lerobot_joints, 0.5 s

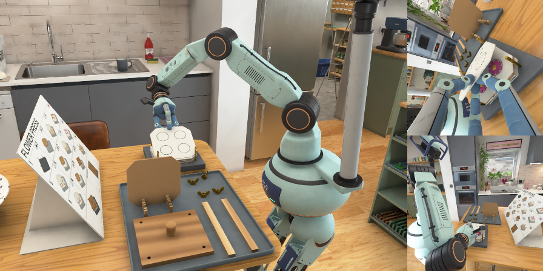R joints 41 43 82 48 103 33, 425 -158 1050, 0 92 -40, 1 -40 -92, 1, tips 0 -10 147, 7 4 146, -6 4 146. Torso joints 287. Base. Camera 654 996 1545, -28 -87 -40, -96 29 2
{"j1.pos": 41.4, "j2.pos": 43.5, "j3.pos": 82.5, "j4.pos": 47.6, "j5.pos": 103.0, "j6.pos": 32.7, "grip.pos": 0, "thumb_x.pos": 0.0, "thumb_y.pos": -9.6, "thumb_z.pos": 146.8, "index_x.pos": 7.1, "index_y.pos": 4.0, "index_z.pos": 145.9, "middle_x.pos": -5.9, "middle_y.pos": 3.8, "middle_z.pos": 146.3, "t1.pos": 287.1, "forward.pos": 0.0, "left.pos": 0.0, "turn_left.pos": 0.0}

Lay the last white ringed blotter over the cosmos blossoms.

{"j1.pos": 41.6, "j2.pos": 48.3, "j3.pos": 80.6, "j4.pos": 46.9, "j5.pos": 100.9, "j6.pos": 30.2, "grip.pos": 0, "thumb_x.pos": 0.0, "thumb_y.pos": -0.7, "thumb_z.pos": 142.8, "index_x.pos": -1.9, "index_y.pos": -1.1, "index_z.pos": 140.9, "middle_x.pos": 3.1, "middle_y.pos": -2.2, "middle_z.pos": 140.4, "t1.pos": 287.1, "forward.pos": -0.2, "left.pos": 0.0, "turn_left.pos": 0.0}
